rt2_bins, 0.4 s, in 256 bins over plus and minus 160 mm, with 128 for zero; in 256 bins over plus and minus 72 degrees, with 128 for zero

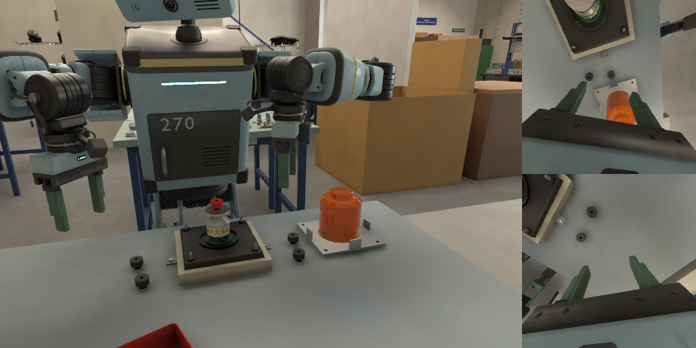R 487 -248 145, 0 0 -100, 81 -59 0, 70. L 458 154 166, 0 0 -100, -86 50 0, 77. Base. Camera 1122 -93 404, -91 26 -31, 27 96 -1

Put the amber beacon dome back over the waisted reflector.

0 128 128 128 128 128 128 92 128 205 124 128 128 207 76 128 128 128
